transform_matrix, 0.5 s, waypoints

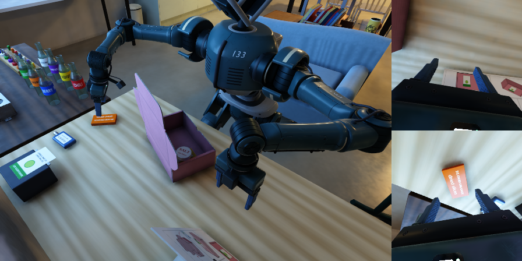R 479 -343 79, 15 -15 -98, 64 77 -2, 84. L 450 321 134, 0 1 -100, 1 100 1, 84. Base. Camera 768 474 671, -53 -50 -68, -70 72 2
right matrix: -0.752 0.643 0.148 0.479 0.625 0.766 -0.150 -0.343 -0.210 -0.020 -0.978 0.079; gripper: 0.084
left matrix: -1.000 0.008 0.002 0.450 0.008 1.000 0.006 0.321 -0.002 0.006 -1.000 0.134; gripper: 0.084
base: 0.000 0.000 0.000

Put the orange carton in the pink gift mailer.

right matrix: -0.763 0.629 0.151 0.484 0.611 0.777 -0.147 -0.344 -0.210 -0.020 -0.978 0.019
